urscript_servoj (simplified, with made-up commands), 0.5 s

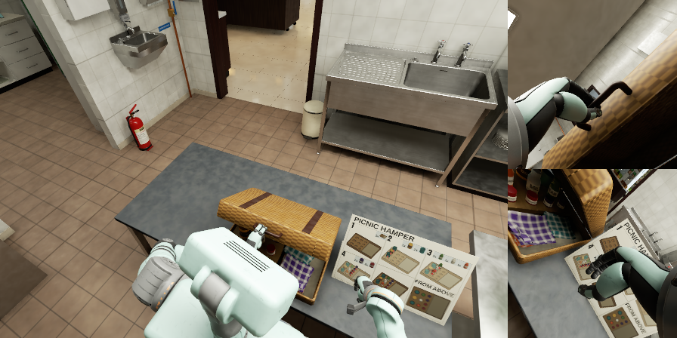R joints 3 38 -1 140 76 -111 51, 347 -250 1011, 0 0 -100, 94 34 0, 22, tips 13 22 104, 18 56 105, 3 57 105. L joints 28 42 -71 139 -29 -107 114, 383 112 1096, 89 0 -45, -45 0 -89, 0, tips 13 -37 104, 17 -45 104, 4 -42 104. Torso joints 348. Base. Camera -100 -138 1944, 62 36 -70, 46 -89 -5
right: servoj([0.0555, 0.6692, -0.0261, 2.4390, 1.3298, -1.9432, 0.8875])
right: rq_move(184)
right: set_thumb([0.013, 0.022, 0.104])
right: set_index([0.018, 0.056, 0.105])
right: set_middle([0.003, 0.057, 0.105])
left: servoj([0.4855, 0.7401, -1.2445, 2.4222, -0.5077, -1.8625, 1.9880])
left: rq_move(255)
left: set_thumb([0.013, -0.037, 0.104])
left: set_index([0.017, -0.045, 0.104])
left: set_middle([0.004, -0.042, 0.104])
set_torso([0.348])
set_base([0.000, 0.000, 0.0000])

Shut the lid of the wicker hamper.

right: servoj([0.0564, 0.6686, -0.0273, 2.4379, 1.3282, -1.9430, 0.8871])
right: rq_move(182)
right: set_thumb([0.013, 0.021, 0.104])
right: set_index([0.018, 0.057, 0.105])
right: set_middle([0.004, 0.057, 0.105])
left: servoj([0.3910, 0.7323, -1.3833, 2.3241, -0.7305, -1.8830, 2.1251])
left: set_thumb([0.012, -0.050, 0.099])
left: set_index([0.017, -0.037, 0.100])
left: set_middle([0.004, -0.039, 0.103])
